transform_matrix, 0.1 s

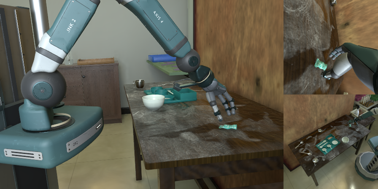R 541 300 51, 37 -19 -91, 47 88 1, 60, tips 15 9 125, 21 84 126, 4 84 125. Base. Camera 499 -542 315, -28 93 -22, 96 28 -5
matrix: -0.799 0.471 0.374 0.541 0.429 0.882 -0.194 0.300 -0.421 0.005 -0.907 0.051; gripper: 0.060; thumb: 0.015 0.009 0.125; index: 0.021 0.084 0.126; middle: 0.004 0.084 0.125
base: 0.000 0.000 0.000

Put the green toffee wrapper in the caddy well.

matrix: -0.800 0.471 0.371 0.542 0.427 0.882 -0.199 0.297 -0.421 -0.001 -0.907 0.050; thumb: 0.015 0.010 0.125
